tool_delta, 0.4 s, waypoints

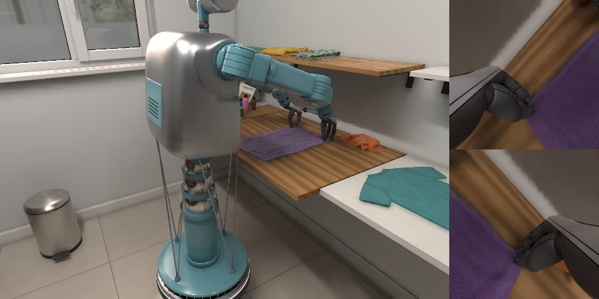R 488 531 1284, -4 100 -3, 82 5 57, 4, tips 15 35 124, 21 54 126, 4 55 126. L 372 531 1484, -4 100 -2, -93 -5 -37, 5, tips 15 -35 124, 21 -54 126, 4 -56 125. Base. Camera 1328, -1 41 91, 100 2 0

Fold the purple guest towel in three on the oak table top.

R500498501500500500496t501509499i499491498m500494499 L501501501500500500495t500498500i500504500m500507500 B500500500
